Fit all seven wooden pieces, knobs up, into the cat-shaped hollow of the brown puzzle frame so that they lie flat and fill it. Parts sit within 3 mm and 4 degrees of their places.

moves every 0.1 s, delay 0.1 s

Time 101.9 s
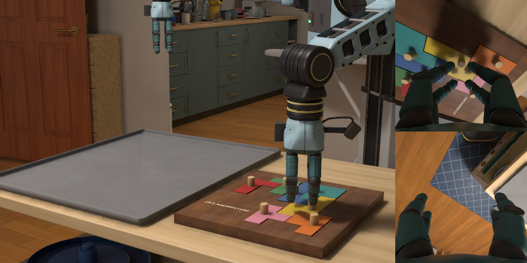C513 R474541699499600501511501401112t519434631i519566631m481566631r481434631e524497749 L545582493500600503486503401029t518523631i519478631m481480630r481520630e601507532

L498445498
L498452497t500507500r500510500
L499465497
L498479497m500498500
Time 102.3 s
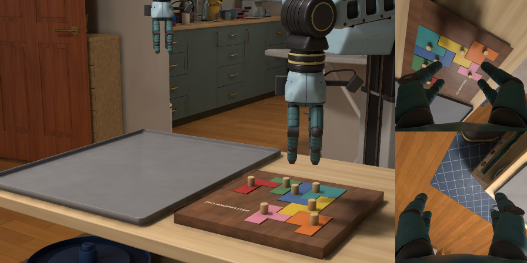C513 R474541699499600501511501401112t519434631i519566631m481566631r481434631e524497749 L545564493500600503486503401067t518542631i519459631m481459631r481541631e604505532

hold
Lr500501500
L498502497
hold
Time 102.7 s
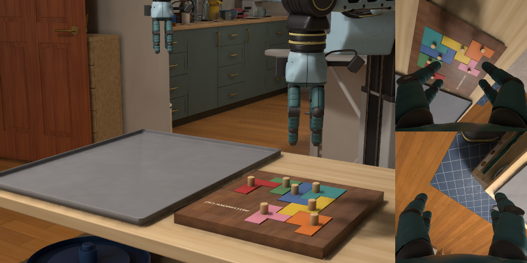C513 R474541699499600501511501401112t519434631i519566631m481566631r481434631e523497749 L545558493500600503486503401069t518543631i519458631m481458631r481542631e604504532

hold
hold
hold
hold
